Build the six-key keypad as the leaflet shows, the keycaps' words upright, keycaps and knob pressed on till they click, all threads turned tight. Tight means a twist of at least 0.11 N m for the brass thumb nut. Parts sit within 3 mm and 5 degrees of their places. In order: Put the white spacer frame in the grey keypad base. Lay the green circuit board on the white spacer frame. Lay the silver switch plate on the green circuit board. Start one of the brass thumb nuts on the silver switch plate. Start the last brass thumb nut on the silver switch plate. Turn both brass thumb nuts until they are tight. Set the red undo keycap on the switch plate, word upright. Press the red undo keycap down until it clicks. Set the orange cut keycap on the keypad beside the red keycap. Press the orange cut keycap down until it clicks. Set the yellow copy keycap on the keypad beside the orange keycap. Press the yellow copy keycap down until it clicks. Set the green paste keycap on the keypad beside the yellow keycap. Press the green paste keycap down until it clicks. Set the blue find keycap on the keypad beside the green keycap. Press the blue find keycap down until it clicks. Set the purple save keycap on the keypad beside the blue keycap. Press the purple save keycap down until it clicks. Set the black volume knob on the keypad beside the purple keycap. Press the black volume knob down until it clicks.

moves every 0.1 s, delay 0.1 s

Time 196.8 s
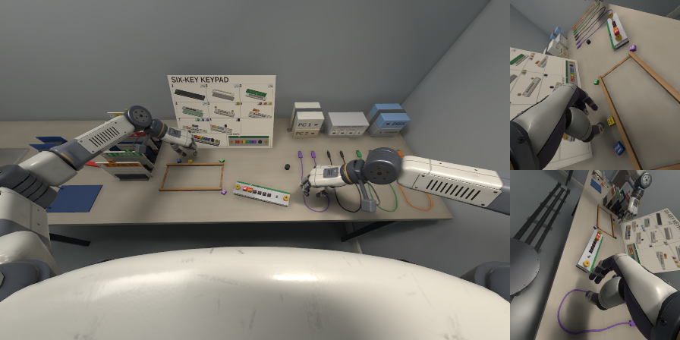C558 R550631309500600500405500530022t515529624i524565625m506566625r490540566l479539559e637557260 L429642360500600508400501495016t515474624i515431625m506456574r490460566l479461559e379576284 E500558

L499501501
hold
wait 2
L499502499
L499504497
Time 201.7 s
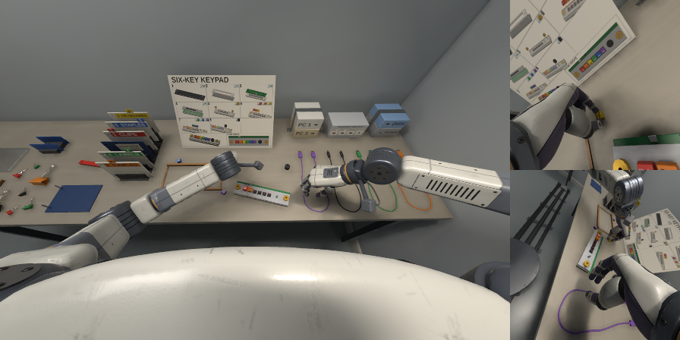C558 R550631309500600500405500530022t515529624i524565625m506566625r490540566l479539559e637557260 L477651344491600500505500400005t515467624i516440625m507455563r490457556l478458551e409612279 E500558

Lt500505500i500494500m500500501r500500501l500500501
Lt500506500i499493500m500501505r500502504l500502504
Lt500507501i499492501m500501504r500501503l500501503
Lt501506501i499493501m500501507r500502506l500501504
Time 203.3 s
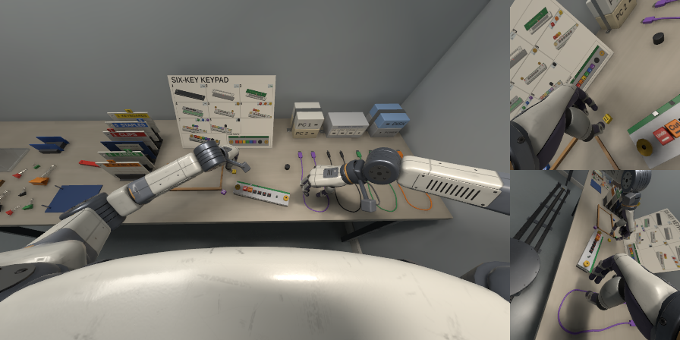C558 R550631309500600500405500530022t515529624i524565625m506566625r490540566l479539559e637557260 L477643345494600502450499413015t515474624i515431625m506457574r490460566l478461560e394599282 E500558

L500499505498551497500
L500499505498547497500e495472521
L500499506498546497500
L500499505498537498500
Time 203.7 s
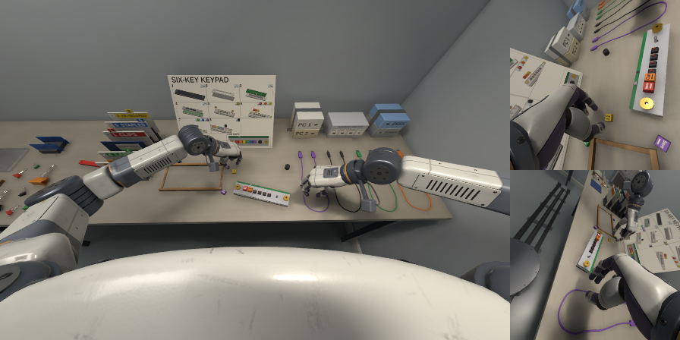C558 R550631309500600500405500530022t515529624i524565625m506566625r490540566l479539559e637557260 L477643347498600502407499464015t515474624i515431625m506457574r490460566l478461560e391588290 E500558

L501499503498526498500
L500500501499514499500
hold
hold
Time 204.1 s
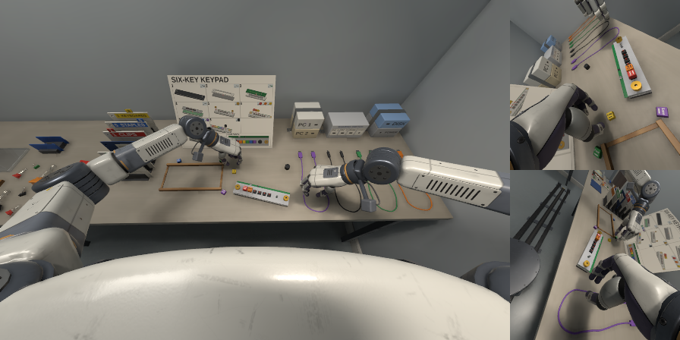C558 R550631309500600500405500530022t515529624i524565625m506566625r490540566l479539559e637557260 L477642348501600500400501495015t515474624i515431625m506457574r490460566l478461560e395587293 E500558

hold
hold
L501502498500501501500
L501504495500502501500
L501509492500503500500
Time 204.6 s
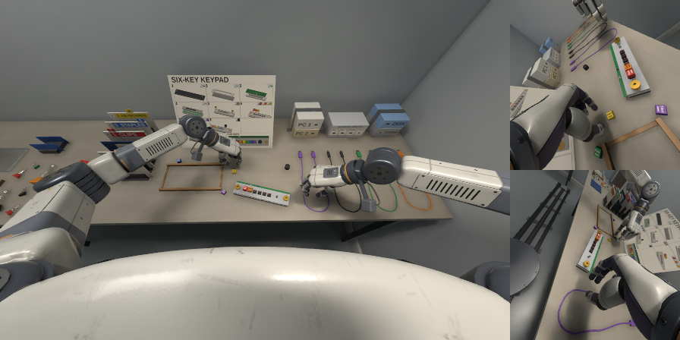C558 R550631309500600500405500530022t515529624i524565625m506566625r490540566l479539559e637557260 L477643348500600500400500496015t515474624i515431625m506457574r490460566l478461560e395588293 E500558

L501513490500504500500
L501516492
L501516495500502500500
L500513498
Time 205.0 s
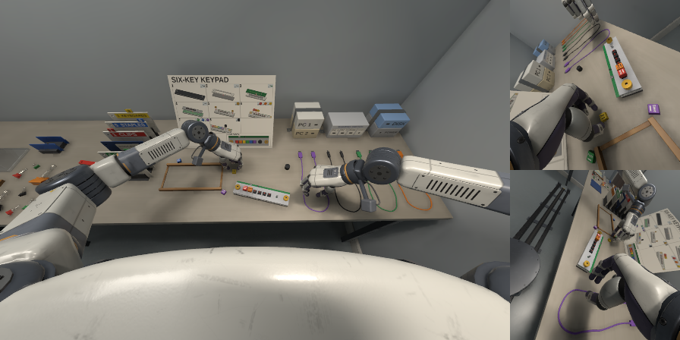C558 R550631309500600500405500530022t515529624i524565625m506566625r490540566l479539559e637557260 L477648344500600500400500500015t515474624i515431625m506457574r490460566l478461560e395590292 E500558

L500508500
hold
hold
hold
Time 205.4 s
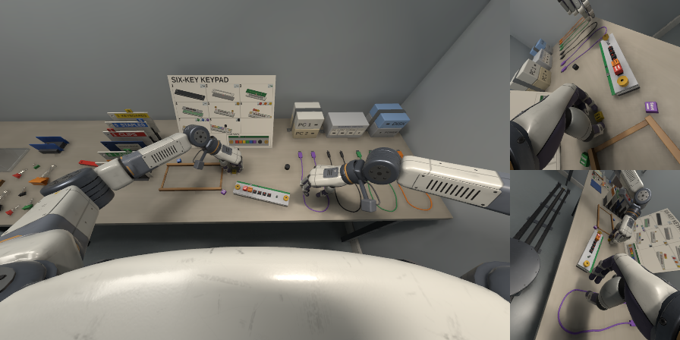C558 R550631309500600500405500530022t515529624i524565625m506566625r490540566l479539559e637557260 L477651344500600500400500501015t515474624i515431625m506457574r490460566l478461560e396591292 E500558

Lt500490500i501511500
Lt500497499i500504499
Lt500491498i501510497m500500497r500500498l501500498
Lt501487496i502513495r500500497
Lt501486497m500500497l501500497
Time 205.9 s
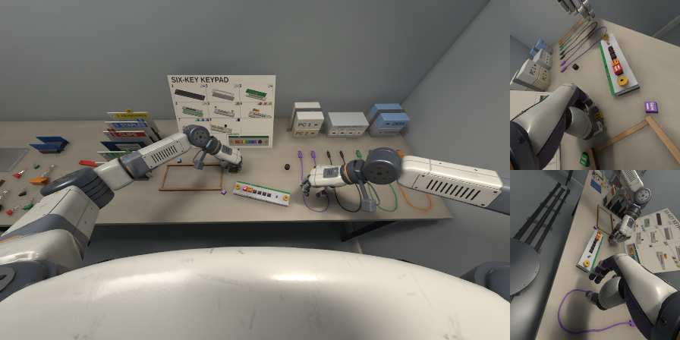C558 R550631309500600500405500530022t515529624i524565625m506566625r490540566l479539559e637557260 L477651344500600500400500501005t515468623i516440624m506456573r490460565l479461559e396591292 E500558

Lm500500497r500500497
L500498500m500500497r500500497l500500498
L500496500i502511497m500500497r500500497l500500498
L502490497500497500500m500500497r500500497l500500498
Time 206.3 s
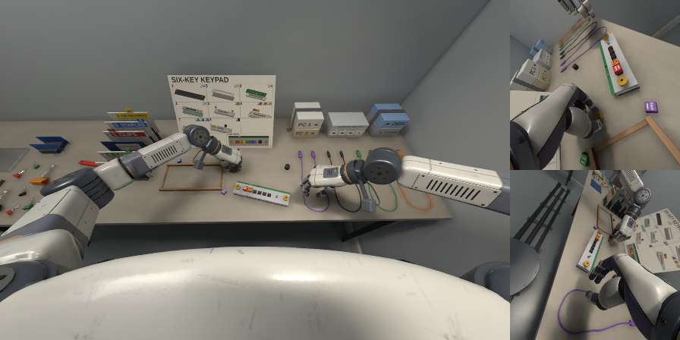C558 R550631309500600500405500530022t515529624i524565625m506566625r490540566l479539559e637557260 L477650344500600500400500501003t515466624i516440624m506456569r490460561l479460556e395591292 E500558

L505484493500490500500
L510479486500480501500m500500497r500499497l500499498e488499490
L516478479500469501500e492515479
L521479473500461500500m500500497l500499498e503535469
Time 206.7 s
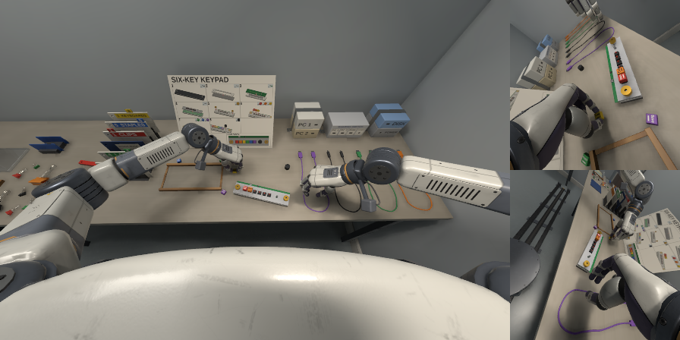C558 R550631309500600500405500530022t515529624i524565625m506566625r490540566l479539559e637557260 L480644340499600500401499483003t515466624i516440625m507456566r490459558l479460553e392591288 E500558

L523484470500455500500m500499498r499499499e518551462
L523489469500451500500e530552465
L523494469500450500500t502489496m500499499r499499499l500499499e540548471
L524497471501451500500e548542477
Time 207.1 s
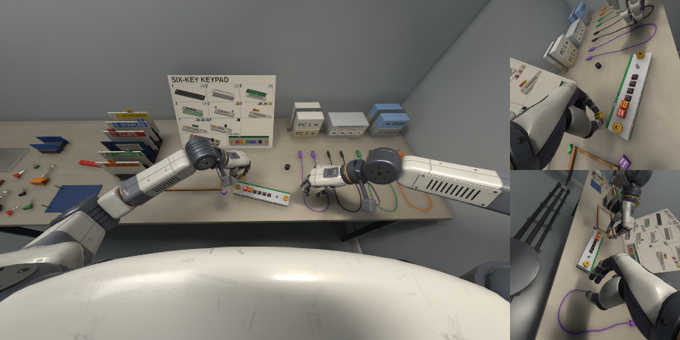C558 R550631309500600500405500530022t515529624i524565625m506566625r490540566l479539559e637557260 L489638329500600499429499430003t515466624i516440625m507455563r490458557l478459552e402610274 E500558

L520500475501459500500e547534482
L515502482500470500500
L508504490500484501500
L503505496
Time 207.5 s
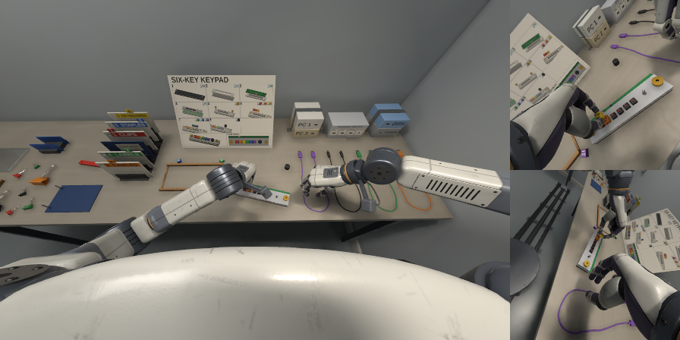C558 R550631309500600500405500530022t515529624i524565625m506566625r490540566l479539559e637557260 L495638320501600500472500404004t516466623i516440625m507455563r490458556l478458551e416621268 E500558

L500503499500499501500
L500502500
hold
hold
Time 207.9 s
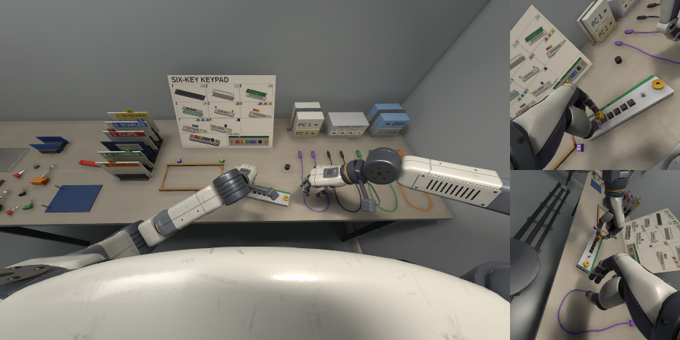C558 R550631309500600500405500530022t515529624i524565625m506566625r490540566l479539559e637557260 L496639319500600500474500403004t516466623i516440625m507455563r490458556l478458551e417621268 E500558

hold
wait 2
L501499499
L502498499500499500500
L504498499
